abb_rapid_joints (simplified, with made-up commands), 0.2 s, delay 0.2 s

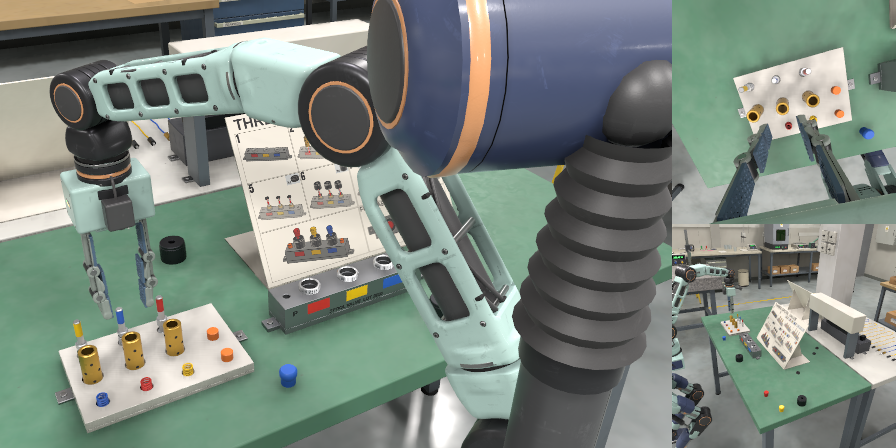R joints -26 28 3 77 -2 75 29, 512 256 147, 0 0 -100, 0 -100 0, 42. Torso joints 259. Base. Camera -265 410 695, 73 -46 -50, -52 -85 2
MoveAbsJ [-25.9,28.1,3.2,77.1,-1.6,75.0,29.3], v10, fine, tool0;
g_MoveTo 42.0;
Set_torso [259.0];
Set_base [0.0,0.0,0.0];

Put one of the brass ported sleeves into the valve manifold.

MoveAbsJ [-30.0,35.0,3.8,72.3,-2.2,72.5,33.9], v150, fine, tool0;
Set_base [0.2,-0.1,0.0];
